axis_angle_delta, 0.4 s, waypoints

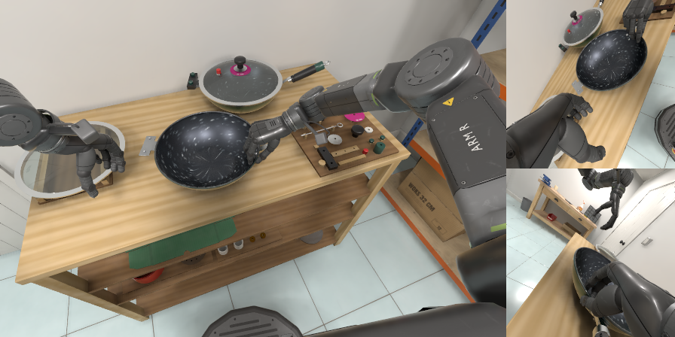R 519 -96 85, -2 34 -94, -7 94 34, 1, tips 20 37 125, 25 59 127, 5 47 122, -10 43 56, -22 42 51. L 422 240 201, -25 9 -96, -91 33 26, 67, tips 15 -6 124, 21 -88 126, 4 -87 125, -12 -88 122, -27 -87 110. Base. Head -10 52. Camera 67 -12 631, 60 -11 -79, -17 -98 0

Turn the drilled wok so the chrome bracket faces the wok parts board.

right position: 0.0 0.0 0.0; rotation: -0.33 0.11 0.94 0.1; gripper: 2.7; thumb: -0.4 -1.1 -0.1; index: -0.1 1.0 -0.2; middle: 0.1 1.9 0.3; ring: 0.0 -0.2 0.6; little: 0.1 -0.2 0.6
left position: 0.0 0.0 0.0; rotation: -0.08 -1.00 -0.03 0.1; gripper: 6.7; thumb: 0.0 -0.1 0.0; index: 0.0 -0.1 0.0; middle: 0.0 0.0 0.0; little: -0.1 -0.3 -0.2
base: 0.0 0.0 0.0
